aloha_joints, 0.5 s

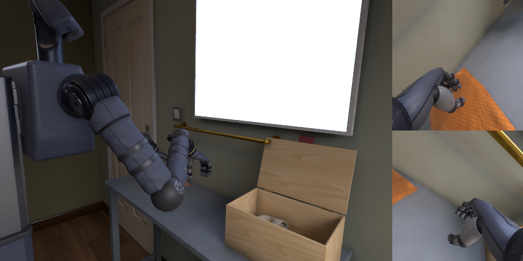R joints 20 29 -28 113 12 -84 46, 537 -201 148, 4 6 -100, 98 -18 3, 53, tips 14 13 124, 21 81 125, 4 81 126, -13 81 122, -28 83 110. L joints 67 30 -97 83 44 -37 46, 595 64 75, 1 -5 -100, -87 50 -3, 22, tips 15 -28 124, 21 -65 125, 4 -66 125, -13 -66 122, -28 -68 109. Torso joints 799. Camera -224 -815 506, 77 62 -15, 63 -77 1
[1.163, 0.525, -1.693, 1.455, 0.772, -0.641, 0.800, 0.23, 0.015, -0.028, 0.124, 0.021, -0.065, 0.125, 0.004, -0.066, 0.125, -0.013, -0.066, 0.122, -0.028, -0.068, 0.109, 0.352, 0.513, -0.496, 1.969, 0.208, -1.462, 0.802, 0.55, 0.014, 0.013, 0.124, 0.021, 0.081, 0.125, 0.004, 0.081, 0.126, -0.013, 0.081, 0.122, -0.028, 0.083, 0.110, 0.799]

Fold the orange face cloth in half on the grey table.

[1.177, 0.609, -1.686, 1.421, 0.896, -0.580, 0.712, 0.36, 0.015, -0.022, 0.124, 0.021, -0.072, 0.125, 0.004, -0.072, 0.125, -0.013, -0.072, 0.122, -0.028, -0.075, 0.109, 0.409, 0.329, -0.610, 1.843, 0.046, -1.474, 0.897, 0.58, 0.015, 0.012, 0.124, 0.021, 0.082, 0.125, 0.004, 0.082, 0.126, -0.013, 0.082, 0.122, -0.028, 0.084, 0.110, 0.799]
